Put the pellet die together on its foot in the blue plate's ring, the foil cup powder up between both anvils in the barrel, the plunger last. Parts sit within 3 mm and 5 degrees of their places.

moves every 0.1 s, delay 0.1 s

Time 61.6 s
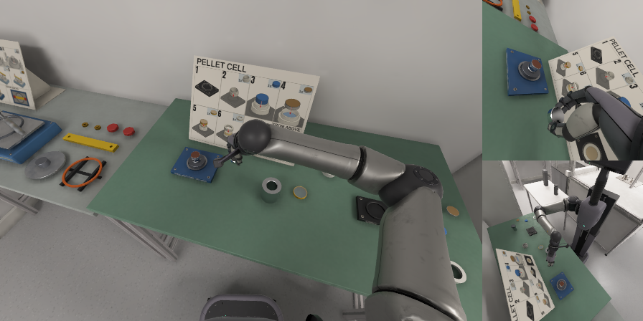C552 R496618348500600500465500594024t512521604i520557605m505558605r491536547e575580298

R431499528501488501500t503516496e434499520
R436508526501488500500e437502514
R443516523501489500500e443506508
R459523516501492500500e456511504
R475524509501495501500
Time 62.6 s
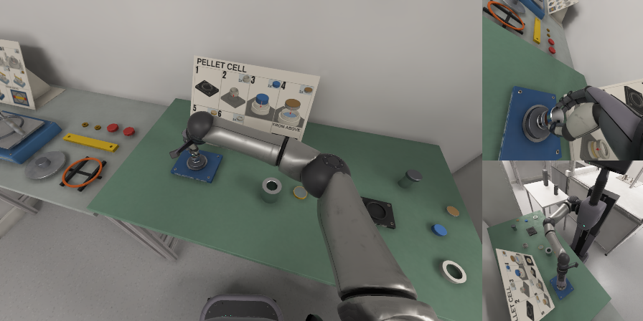C552 R464627361500600500447500585025t513520604i520557605m505557605r491536547e544584306

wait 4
R500499498
hold
hold
hold
R500501499
R500502499
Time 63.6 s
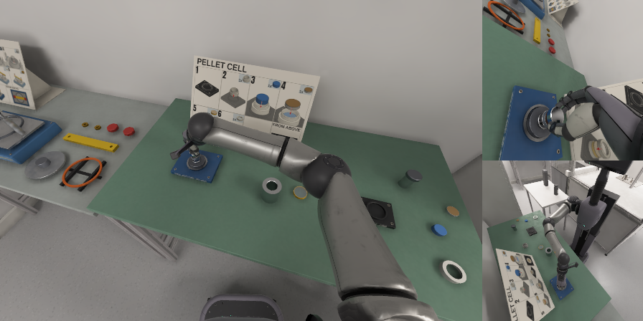C552 R464627361500600500447499585025t513520604i520557605m505557605r491536547e544584306

R500503499
R500503499t501513497i499494499m500494498
Rt500504499i500498499m500498499
Rt500499500i500501500m500501500
Rt500498500i500502500m500502500
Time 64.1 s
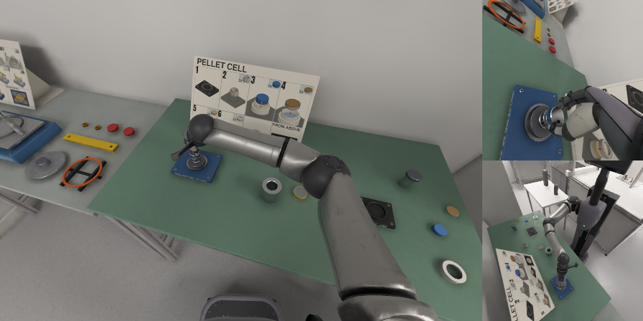C552 R464628361500600500447499585025t513520604i520558605m505558606r491536547e544584306

Rt500497500i500503500m500503500
Rt500496500i500504500m500504500
Rt500496500i500504500m500505500r500499504
Ri500503500r500498505
Rt500499500r500498506
Rr500499505
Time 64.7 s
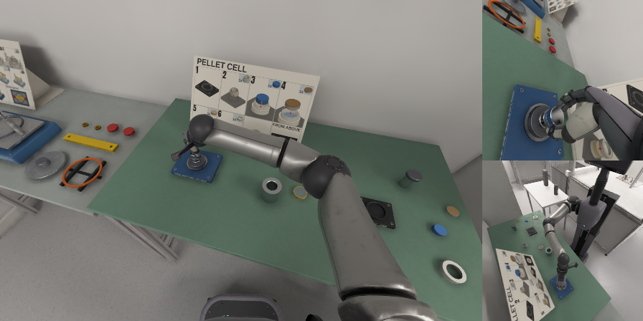C552 R464629361499600500447499585037t513514604i520564605m505564606r492535550e544584306

hold
Rr500500502
hold
hold
R500491499t500492500i500509500m500508500
R503483497500499500500t500484500i500516500m500516500
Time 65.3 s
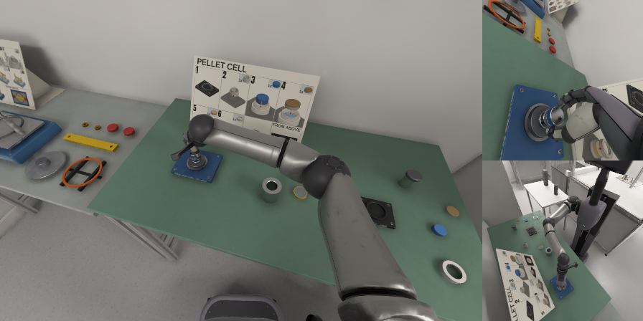C552 R464629361499600500447499585039t512514604i520565605m505565606r492534555e544584306

R516477491500497500500i500514500e520493500
R532476483500495500500e539493497
R548481475500493500500e558496491
R559487470500491500500e567498485
R565493468500491500500e571500478
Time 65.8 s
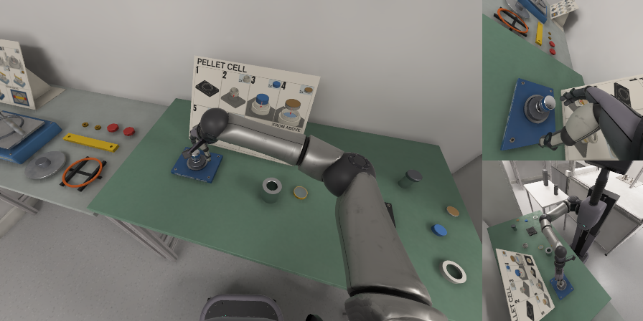C552 R474621356499600501442499582070t512498604i520580605m505581606r492534555e554582305

R567497466499490499500e571502471
R567499465499491499500e568502465
R566500465499491499500
R566501465499491499500
R566502466499491499500
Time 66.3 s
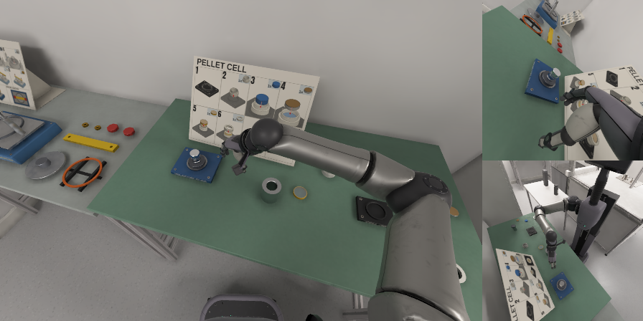C552 R500620343500600501433499574070t512498604i520580605m505581606r492534555e581583294

R564505467500491500500e552499445
R558508469500491500500
R544512476
R529514484499496499500
R515512492
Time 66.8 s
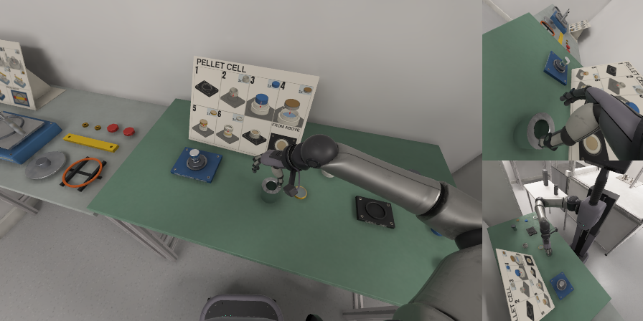C552 R522622332499600501425499567070t512498604i520580605m505581606r492534555e600581274

R506508496
R502504499
hold
hold
hold
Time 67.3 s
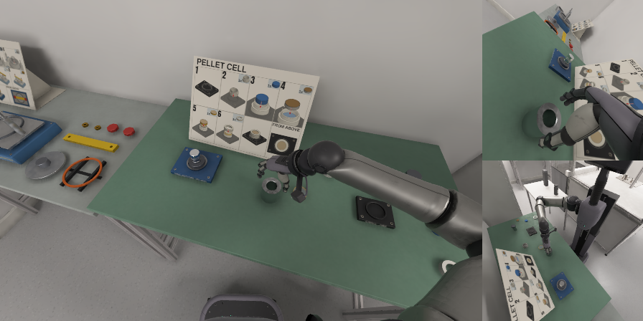C552 R526626330500600500424500565070t512498604i520580605m505581606r492534555e603582270

hold
hold
hold
R498499500
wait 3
R499503500
R499508500
R498513500
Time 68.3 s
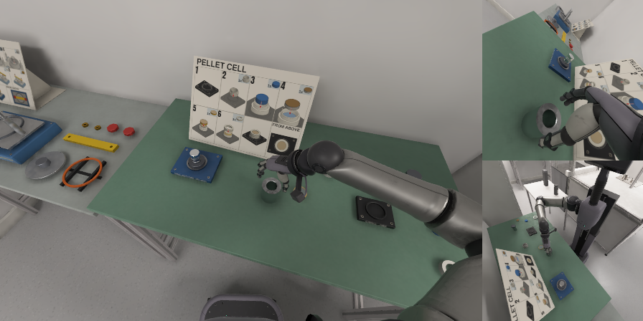C552 R526626330500600500424500565070t512498604i520580605m505581606r492534555e603582271

R498517500500499500500t500504500i500496500m500496500
R498517499t500506501i500498500m500498500
R499514499t501515501i499494501m500494500r500500498
R499509499t500504500i500499500m500499499r500500501
Rt500509500i500495500m500495499r500500499
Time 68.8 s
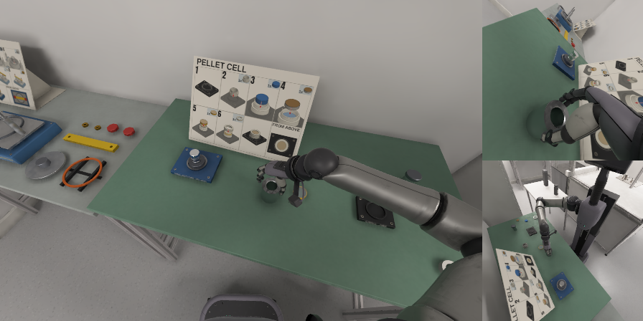C552 R525632330500600500424500565058t513505605i520576606m505576606r492534554e602583271

Rt500496499i500501499m500501500r500500501
Rt500497500i500499500m500496501
Ri500496500m500495501
Rm500495500
Rt500499500i500496500m500495500
